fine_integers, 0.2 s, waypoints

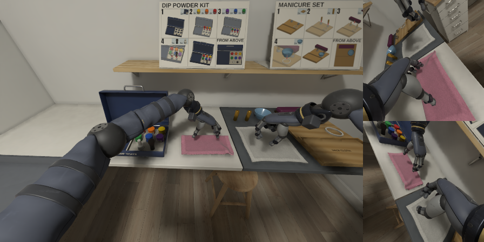R 466 -354 152, 0 0 -100, 88 48 0, 30, tips 15 24 124, 24 69 126, 7 69 126, -10 40 66, -21 39 59. L 585 -156 72, 0 1 -100, 3 100 1, 96, tips 15 11 123, 21 -105 124, 4 -105 125, -13 -98 123, -28 -90 109. Base. Head -4 36. Camera 137 -6 497, 80 -6 -59, -7 -100 0
46590,-35388,15233,-15983,-27025,-22,2985,1489,2448,12438,2354,6924,12553,653,6941,12577,-978,4016,6619,-2108,3947,5947,58520,-15604,7244,520,31401,197,9600,1538,1096,12343,2113,-10485,12448,395,-10519,12549,-1302,-9782,12329,-2778,-9016,10878,0,0,0,-694,6338

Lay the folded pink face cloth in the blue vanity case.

46590,-35378,15228,-15980,-27026,-21,3001,1505,2443,12435,2351,6930,12551,650,7025,12568,-983,4017,6565,-2077,3950,5948,58519,-15606,7248,518,31400,196,9600,1544,1214,12324,2091,-10611,12453,371,-10644,12517,-1202,-10682,12129,-2778,-10216,10378,5,0,1,-701,6337
